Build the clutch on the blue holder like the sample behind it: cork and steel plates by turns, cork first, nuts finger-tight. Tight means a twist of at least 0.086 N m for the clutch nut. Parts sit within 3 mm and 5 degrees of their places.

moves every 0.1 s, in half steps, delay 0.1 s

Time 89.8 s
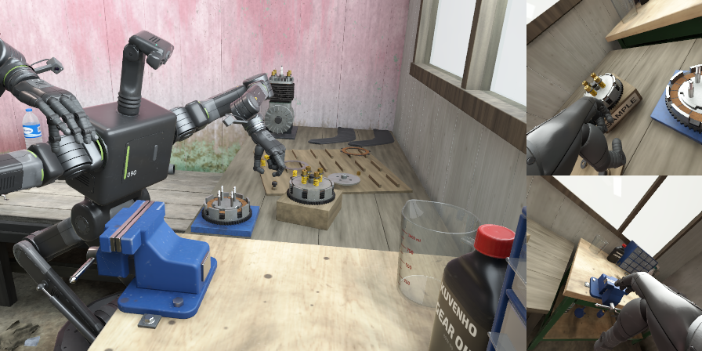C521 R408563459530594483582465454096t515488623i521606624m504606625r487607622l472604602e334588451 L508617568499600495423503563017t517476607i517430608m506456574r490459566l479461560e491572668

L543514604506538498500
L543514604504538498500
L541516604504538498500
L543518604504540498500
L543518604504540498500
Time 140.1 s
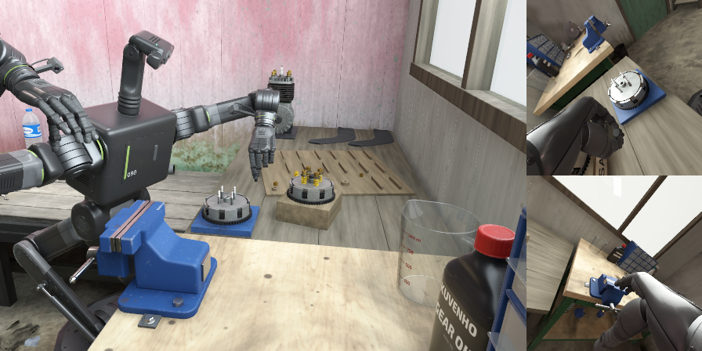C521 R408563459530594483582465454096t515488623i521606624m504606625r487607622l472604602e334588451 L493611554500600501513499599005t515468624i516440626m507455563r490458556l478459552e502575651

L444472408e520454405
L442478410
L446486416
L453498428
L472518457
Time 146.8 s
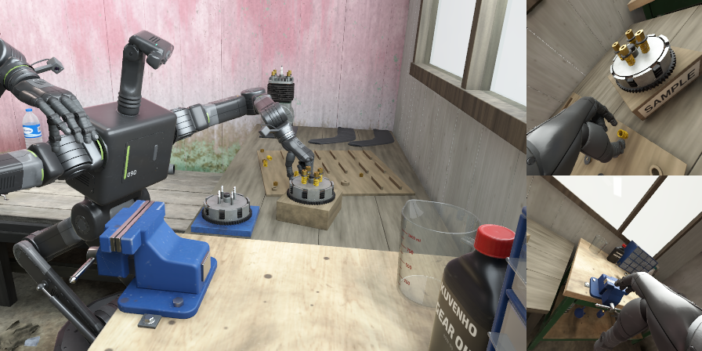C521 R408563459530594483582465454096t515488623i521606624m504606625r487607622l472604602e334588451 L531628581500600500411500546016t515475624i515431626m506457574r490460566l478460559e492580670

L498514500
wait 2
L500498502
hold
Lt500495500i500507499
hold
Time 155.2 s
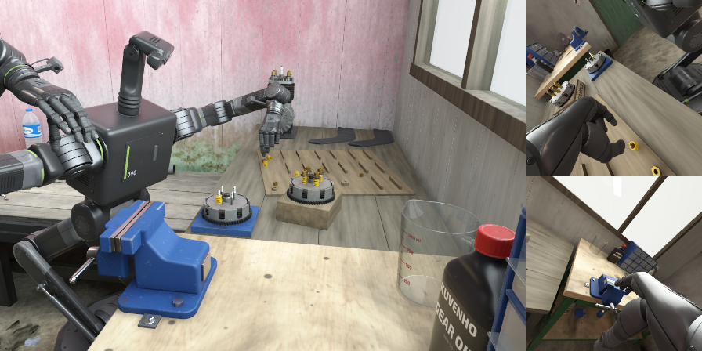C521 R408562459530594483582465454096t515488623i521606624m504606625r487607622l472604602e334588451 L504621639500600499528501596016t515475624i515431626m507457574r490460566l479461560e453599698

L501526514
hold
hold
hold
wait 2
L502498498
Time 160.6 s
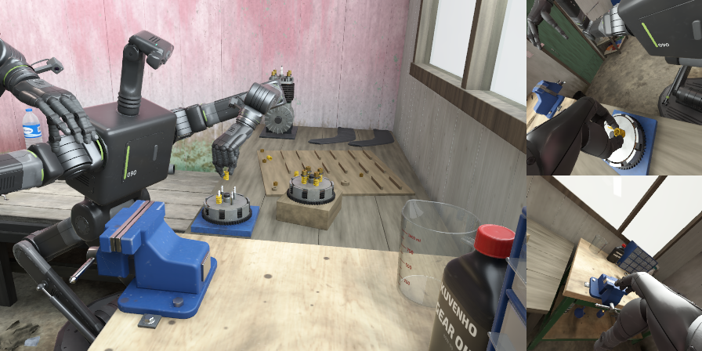C521 R408563459530594483582465454096t515488623i521606624m504606625r487607622l472604602e334588451 L475605535500600500578500562003t515467624i516441625m507455563r490457556l478458551e506566623

L493506478
hold
hold
L498498504498500500500
hold
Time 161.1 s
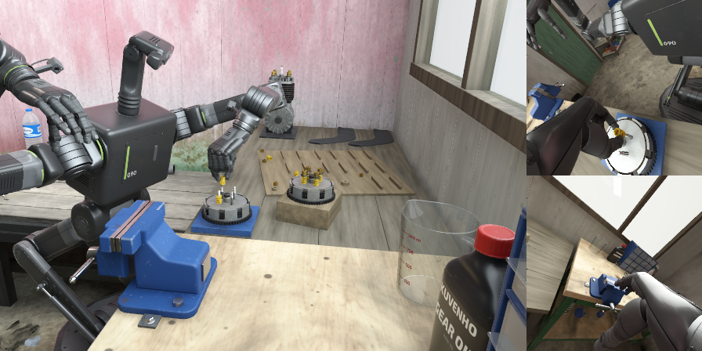C521 R408563459530594483582465454096t515488623i521606624m504606625r487607622l472604602e334588451 L474606532500600500579500561003t515467624i516441625m507455563r490457556l478458551e506567620

L498500502
L498506502t502489497i501510497
L498512502
L500516502
L500520502
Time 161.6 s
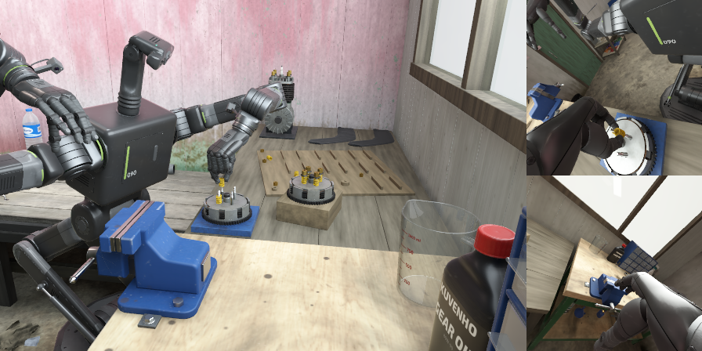C521 R408563459530594483582465454096t515488623i521606624m504606625r487607622l472604602e334588451 L473608532500600500579500561003t516466624i516441625m507455563r490457556l478458551e506568620

L500528504502500500500
L498532504e502506502
L498530502500500500500
L498522502
hold
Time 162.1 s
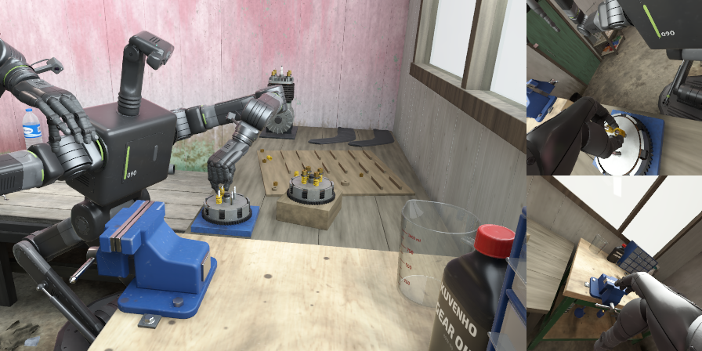C521 R408563459530594483582465454096t515488623i521606624m504606625r487607622l472604602e334588451 L473616532500600501579500561003t516466624i516441625m507455563r490457556l478458551e507570620

hold
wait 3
L500498504
L498498506
hold
hold
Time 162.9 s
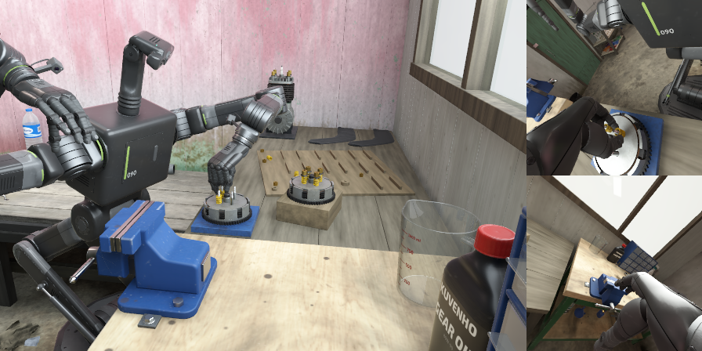C521 R408563459530594483582465454096t515488623i521606624m504606625r487607622l472604602e334588451 L473616532500600501579500561003t516466624i516441625m507455563r490457556l478458551e507571620

L500498502
hold
Lt500492498i501508498
Lt500497499i500503499
L500500504t500501500i500499500
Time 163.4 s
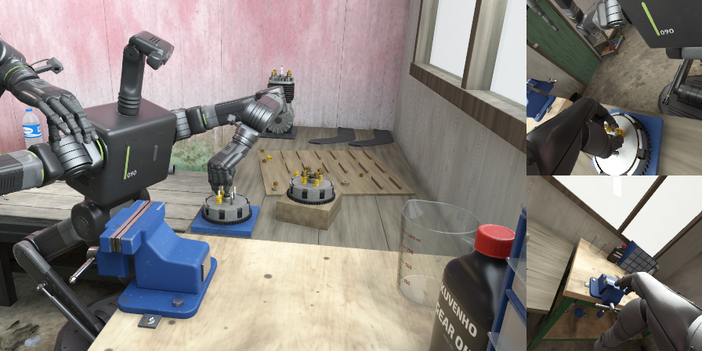C521 R408563459530594483582465454096t515488623i521606624m504606625r487607622l472604602e334588451 L473616532500600501579500561004t515467624i516440626m507455563r490457556l478458551e507571620

Lt500501500
Lt500502500i500498500
L500496502t501502500i500498500
L500490504t500506500i499494500m500500502r500501501l500501501
L502466506500498500500i500494500m500502504r500502504l500500503
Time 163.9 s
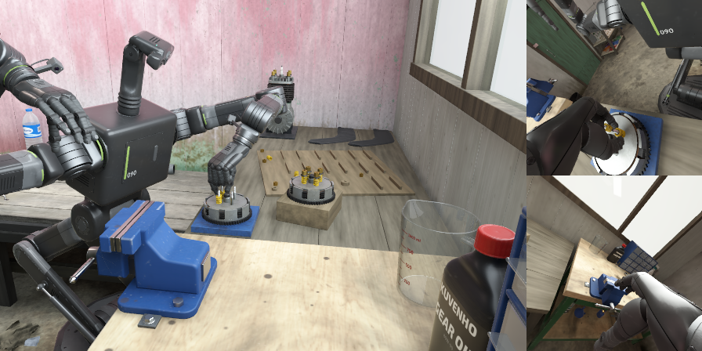C521 R408563459530594483582465454096t515488623i521606624m504606625r487607622l472604602e334588451 L474616532500600501579500561009t516470624i515436626m507455563r490458556l478458551e507571620

L509446514500494500500i500495500m499501507l500501504
L532456541500476500500m499500504r500501507l501503504e491478558
L555484572500456498500t500501500m500500503l501502504
L570502593500444498500m500500502r500500504l501501504
L570508599498442498500m500500502r500500502l500500502
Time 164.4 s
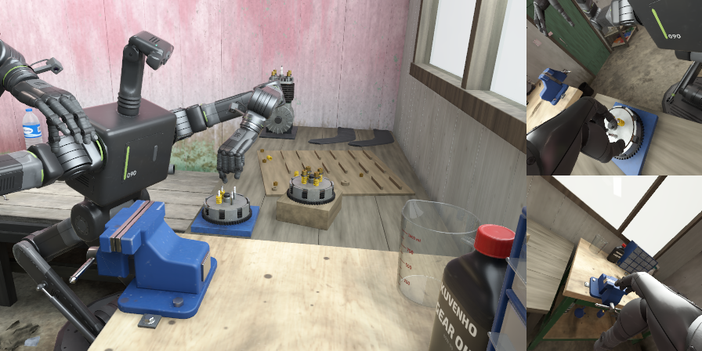C521 R408563459530594483582465454096t515488623i521606624m504606625r487607622l472604602e334588451 L483609544500600501561499579015t515474624i515431626m506457570r490460564l479461558e504568638

L568508597500442496500m500500502l500500502e460512628
L564510599502442494500m500500502r500500501e451512618
L562508599502442492500m500500502
L559510602504442492500m500500502
L557510604506442490500
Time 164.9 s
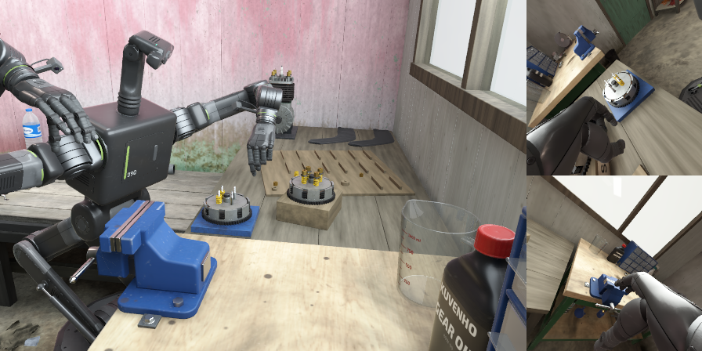C521 R408563459530594483582465454096t515488623i521606624m504606625r487607622l472604602e334588451 L500612568504600502515497599015t515475624i515431626m506457573r490460566l478461560e493574667

L553510604509442488500
L547510606511442487500m500499501
L543512608515444485500
L537512608519444485500
L531512609523444485500
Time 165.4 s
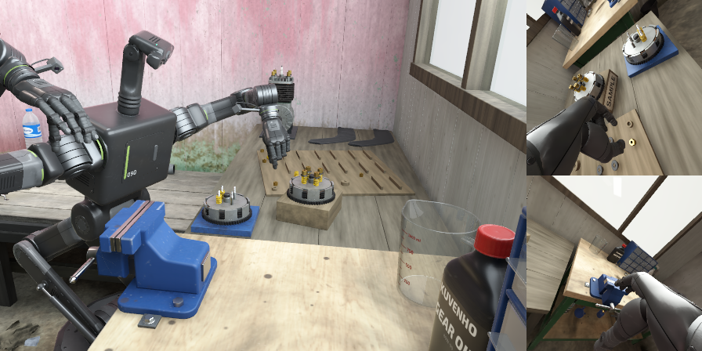C521 R408563459530594483582465454096t515488623i521606624m504606625r487607622l472604602e334588451 L510615593511599513471490595016t515475624i515431626m506456574r490460566l478461560e482582681

L523514609527446487500
L515514605532450489500
L505516604538452490500
L497516602542454494500
L492516600544458498500
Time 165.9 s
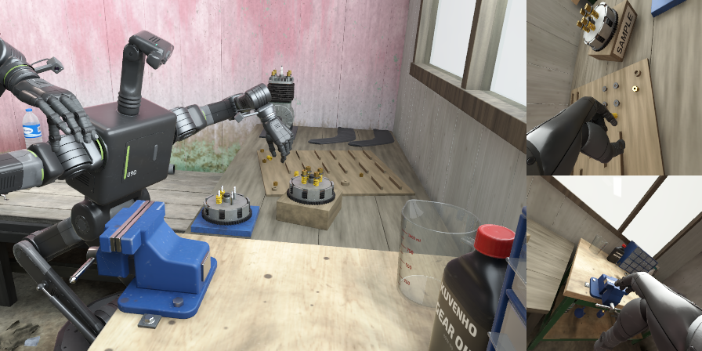C521 R408563459530594483582465454096t515488623i521606624m504606625r487607622l472604602e334588451 L514619623507589545429473565016t515475624i515431626m506456574r490460566l478461560e472590689

L490516597542462502500
L491510568532474503500
L494504536518486501500
L497500516510494502500
L499502512506496502500
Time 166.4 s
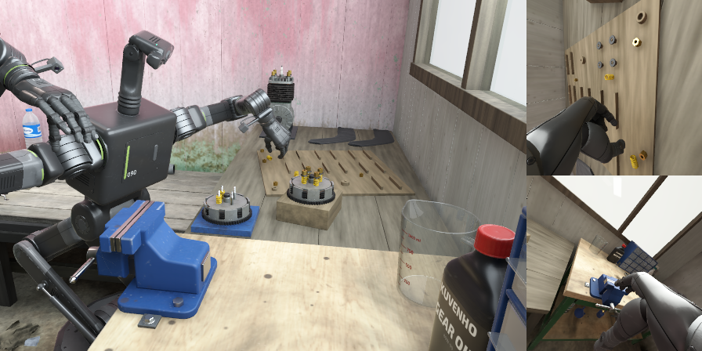C521 R408563459530594483582465454096t515488623i521606624m504606625r487607622l472604602e334588451 L512621638495577563418460541016t515475624i515431626m506456574r490460566l478461560e471591690

L499502512506496502500
L499502512506494502500
L499500512506494502500
L499500512506494502500
L499502512506496502500
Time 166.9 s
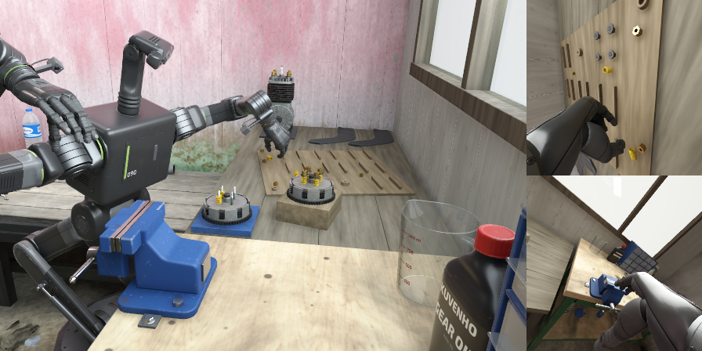C521 R408563459530594483582465454096t515488623i521606624m504606625r487607622l472604602e334588451 L512622641491574567417457535016t515475624i515431626m506456574r490460566l478461560e471591690

L499502512506496502500
L499502514504494502500
L499502514504494502500
L499502514504494502500
L499502514506496502500
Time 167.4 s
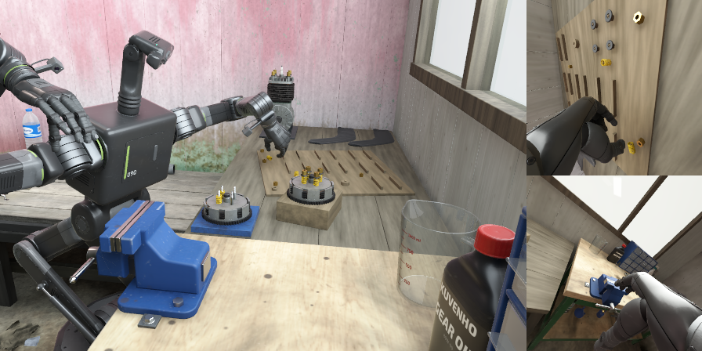C521 R408563459530594483582465454096t515488623i521606624m504606625r487607622l472604602e334588451 L511623645487571569416455530016t515475624i515431626m506456574r490460566l478461560e471592690

L499502514506496502500
L499500512506496502500e498494502
Re500500500 L499500512504494502500e496488502
L497502512504494502500e494488502
L497502514506494502500e496494502
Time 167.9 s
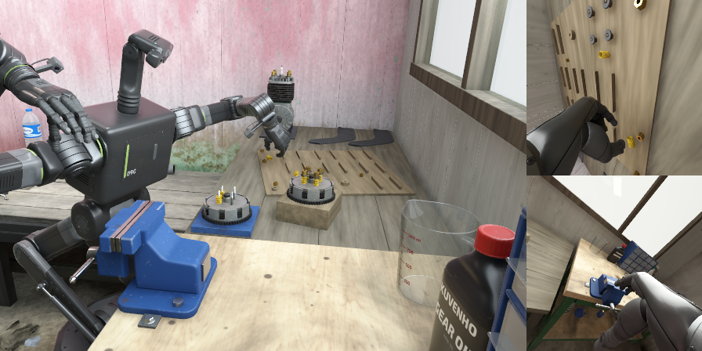C521 R408563459530594483582465454096t515488623i521606624m504606625r487607622l472604602e333588451 L511623648483568571416452525016t515475624i515431626m506456574r490460566l478461560e470591690

L499498516506494502500e498494500
L499502514506494502500e496498500
Re500500502 L499502514506494502500e494478502
L499502512506496502500e492476500
L499502514506494504500e494474502
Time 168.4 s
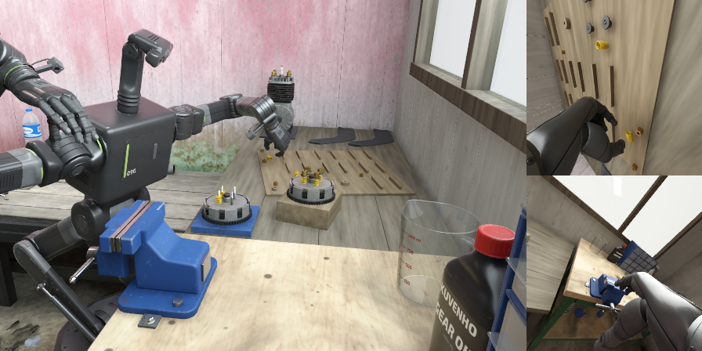C521 R408562459530594483582465454096t515488623i521606624m504606625r487607622l472604602e333588451 L510624651478565573415450519016t515475624i515431626m506456574r490460566l478461560e469589691

L499498516506494504500e494476502
L499494516506494502500e494474500
L499500514506494502500e498486500
L499502512506496502500
L499500512506496502500
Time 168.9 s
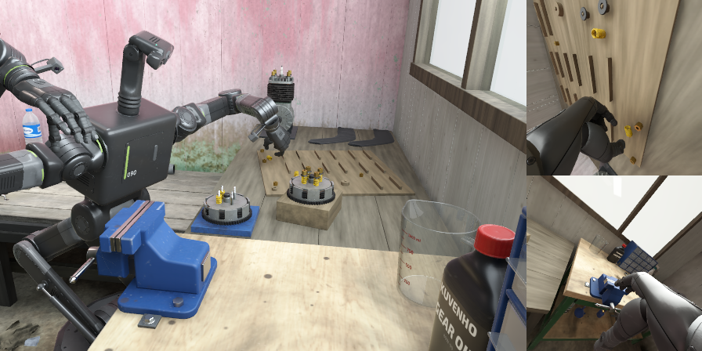C521 R408563459530594483582465454096t515488623i521606624m504606625r487607622l472604602e334588451 L510624654474561575416448513016t515475624i515431626m506456574r490460566l478461560e468585691

L499502514506496502500
L497510520506492504500e494482500
L495518528508488506500e492474500
L497516524508490506500e496480500
hold
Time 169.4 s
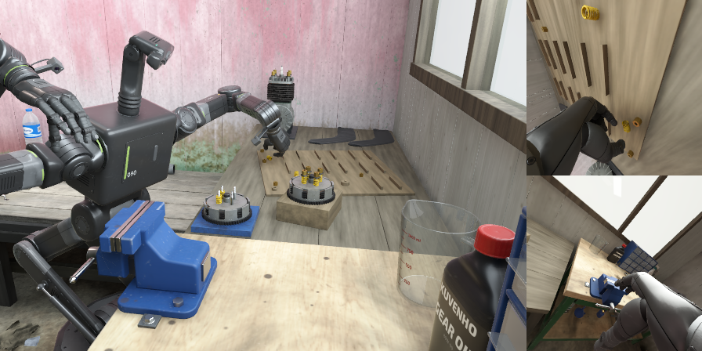C521 R408563459530594483582465454096t515488623i521606624m504606625r487607622l472604602e334588451 L509626659467555577417445504016t515475624i515431626m506456574r490460566l478461560e467582691

hold
hold
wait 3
L500500498
hold
hold
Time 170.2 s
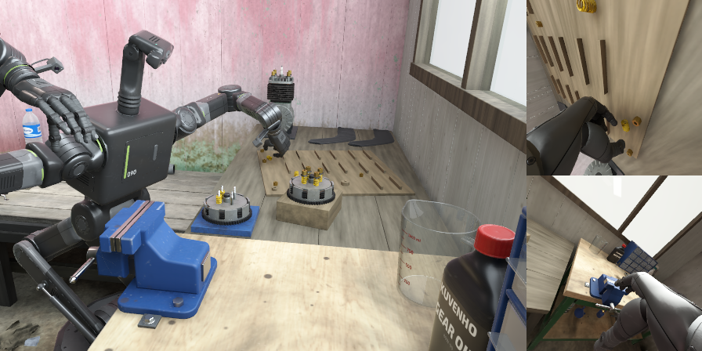C521 R408563459530594483582465454096t515488623i521606624m504606625r487607622l472604602e334588451 L509627660466554577417444502016t515475624i515431626m506456574r490460566l478461560e468582691

hold
L500510502
L500522502e498486500
L500528502e500478496
L498522500
L498514498
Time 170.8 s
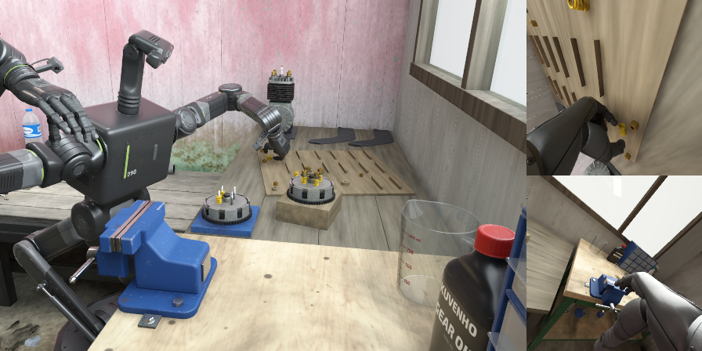C521 R408563459530594483582465454096t515488623i521606624m504606625r487607622l472604602e334588451 L509631660466554577417444502015t515475624i515433625m506456574r490460566l478461560e468579691

hold
hold
L498490500i500496501e496484500
L496474500498500502500e494466494
L498464502498496496500i500496500e488460497
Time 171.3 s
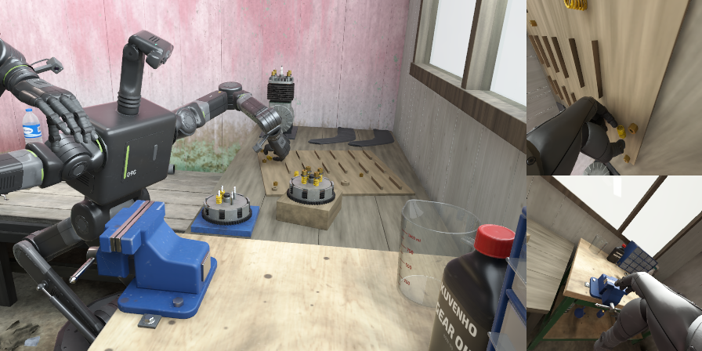C521 R408563459530594483582465454096t515488623i521606624m504606625r487607622l472604602e334588451 L509630660466554577417445502015t515475624i515432626m507456574r490460566l478461560e467576690

L498466500497490488500i500500499e488464497
L500476500497484480500i500501500e484458499
L500488502497480474500e484454495
L498496504499478472500e486452491
L498498502499478470500e487456489
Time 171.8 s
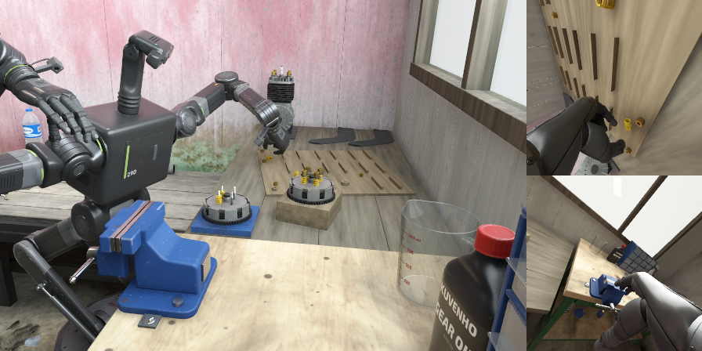C521 R408562459530594483582465454096t515488623i521606624m504606625r487607622l472604602e334588451 L509625660466560573411455495016t515475624i515431626m507456574r490460566l478461560e464568690

L498498502501478470500e491458486
L500498502501478470500e497460482
L498498502503478470500e503460480
L498498502505478470500e507462476
L498498502505480472500e511464473
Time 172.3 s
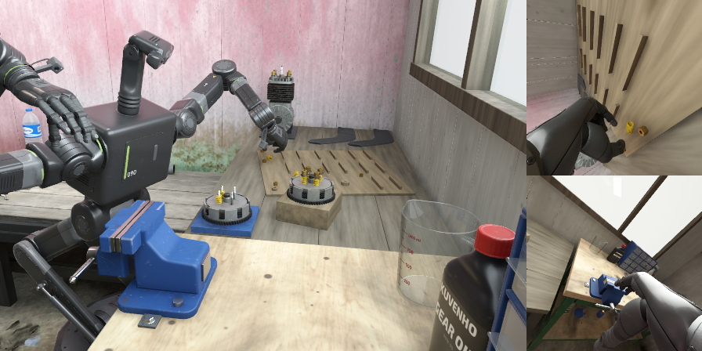C521 R408562459530594483582465454096t515488623i521606624m504606625r487607622l472604602e334588451 L509625661470568566405482475016t515475624i515432626m507456574r490460566l478461560e463555685

L500500500505480476500e515466469
L500504500505484480500e517472473
L498510500503490486500e517484477
L498508500e510492490
L500502502500498498500
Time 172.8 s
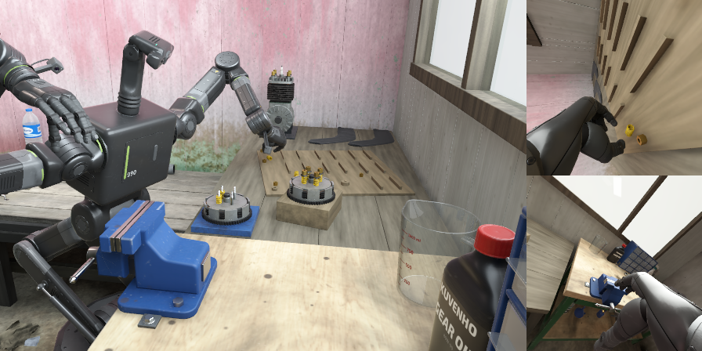C521 R408562459530594483582465454096t515488623i521606624m504606625r487607622l472604602e334588451 L508626661473571565407500462016t515475624i515432626m507456574r490460566l478461560e466550679

hold
hold
hold
L498514500500498500500
L498528502500496500500
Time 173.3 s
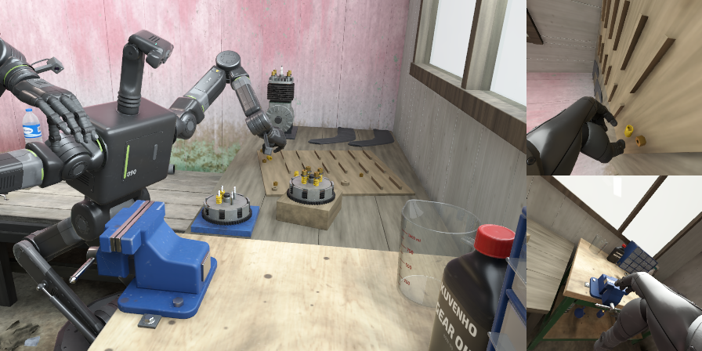C521 R408563459530594483582465454096t515488623i521606624m504606625r487607622l472604602e334588451 L509627661473571565408500462016t515475624i515432626m507456574r490460566l478461560e467550679

L500532502
L500526502
L500514500
hold
L500500500
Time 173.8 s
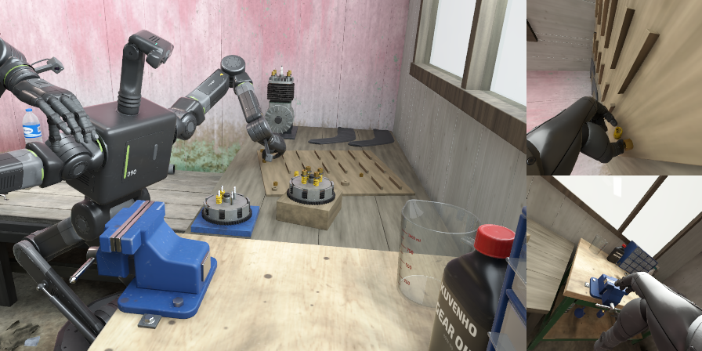C521 R408563459530594483582465454096t515488623i521606624m504606625r487607622l472604602e334588451 L508633661472571565408500460016t515475624i515432626m507456574r490460566l478461560e471554679

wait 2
Lt500496500i500506500
hold
Lt500496500i500506500
Lt500496500i501507500
Lt500496500i501506500
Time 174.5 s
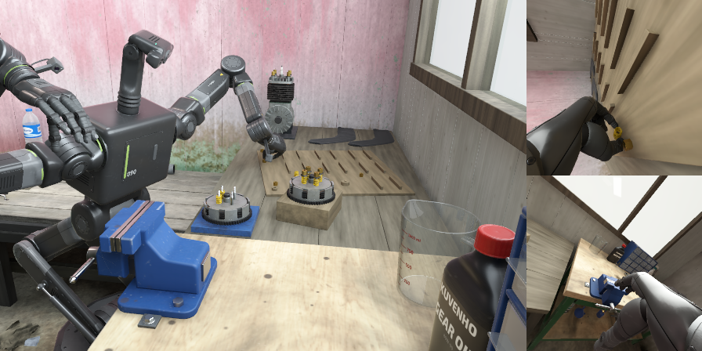C521 R408563459530594483582465454096t515488623i521606624m504606625r487607622l472604602e334588451 L508633661472571565408500460009t515471624i515438626m507456574r490460566l478461560e471554679

Lt500496500i501507499
Lt499500500i501504499
Lt500496499i501507498m500500499r500500499l501500499
Lt501492498i502509497m500500497r500500497l501500497
Lt501494498i501506498
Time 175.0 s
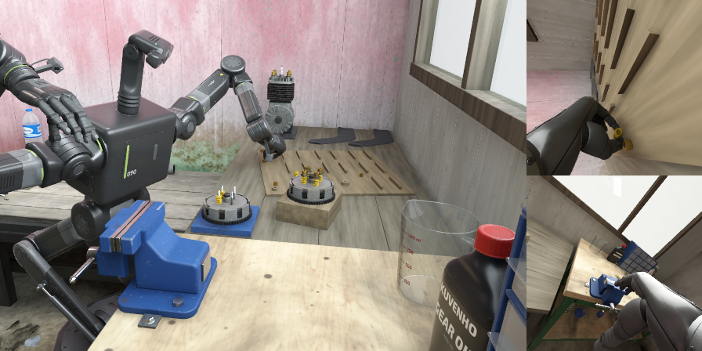C521 R408563459530594483582465454096t515488623i521606624m504606625r487607622l472604602e334588451 L508633661472571565408500460005t515469625i516442626m506456574r490460565l479461559e471554679

L500492500t501493498i501506498m500500497r500500497l500500497
L500480500t501493498i501507498m500500497r500500497l500500498
L498466500t501494499i501506499m500500497l500499498
L498460502498500498500m500500497r500499498
L498464502492504496500l500499499
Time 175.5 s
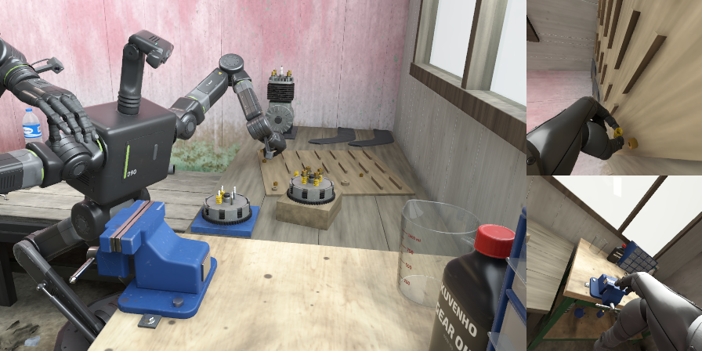C521 R408563459530594483582465454096t515488623i521606624m504606625r487607622l472604602e334588451 L508629661472571565408500460005t515469624i516442626m507456569r490460561l479460555e467550679

L498476502482510493500i500507498
L498484504473514489500
L496488506469514489500
L496488506467516489500
L496488506466516490500
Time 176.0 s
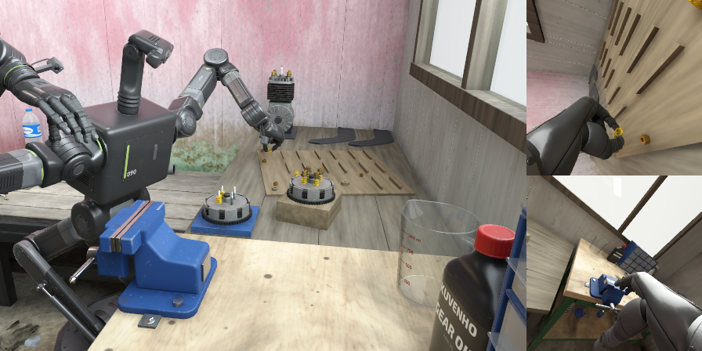C521 R408563459530594483582465454096t515488623i521606624m504606625r487607622l472604602e334588451 L508624661482582554405500468005t515469625i516443626m507456567r490459560l478460554e453548685

L496488506464518490500
L498488506464516492500
L498488506464516494500e407524518
L500490506466516494500i501506498e417542522
L500492506466518494500e425550521
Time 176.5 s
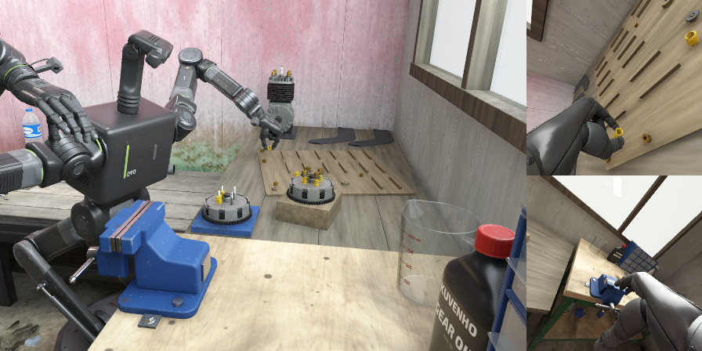C521 R407563459530594483582465454096t515488623i521606624m504606625r487607622l472604602e334588451 L508622662495597526401499483005t515469625i516443626m507456567r490459560l478460554e424551691

L500490508464518496500e435554521
L500492508464516498500t501493498e447562520
L500496508464516498500e459566520
L500502506464516500500e469560515
L502504508464516500500
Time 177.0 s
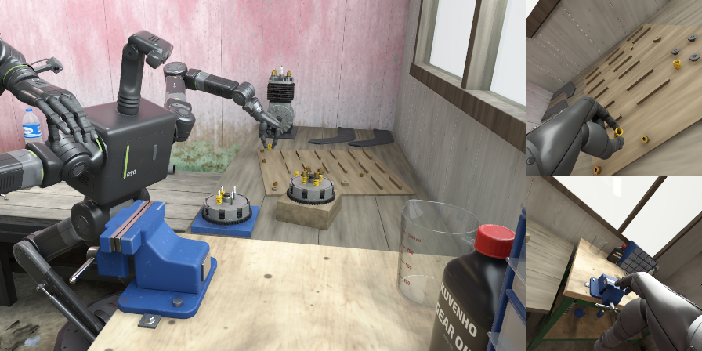C521 R407562459530594483582465454096t515488623i521606624m504606625r487607622l472604602e334588451 L508621663500600495400500498004t515469624i516442626m507456567r490459560l478460554e411566696

L502506508464516502500
L502506506464516502500
L502508506464516504500
L502508506466516504500
L502508504466516506500
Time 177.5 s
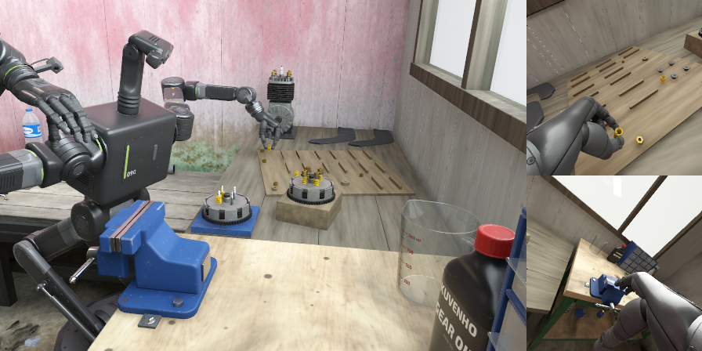C521 R407562459530594483582465454096t515488623i521606624m504606625r487607622l472604602e334588451 L508622663497594467400500510004t515469624i516442626m507456567r490459560l478460554e409578699

L502508504464516506500
L504508504464516508500
L504508506466516508500
L504510504468516507500
L502514504474514507500
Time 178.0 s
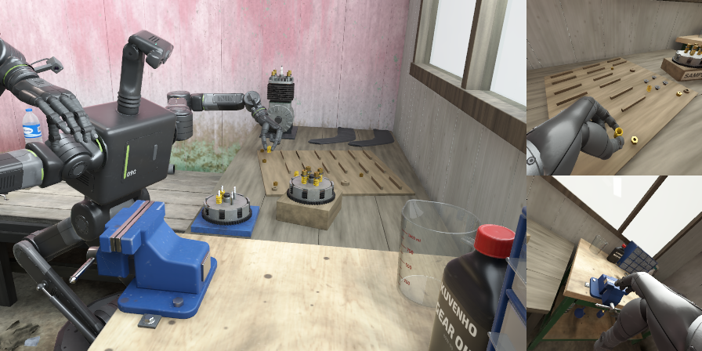C521 R407562459530594483582465454096t515488623i521606624m504606625r487607622l472604602e334588451 L508624664486580442403500524004t515469624i516442626m507456567r490459560l478460554e415590701

L502518500482508507500
L502522500
L502524498
L500524500500500500500
L500518500
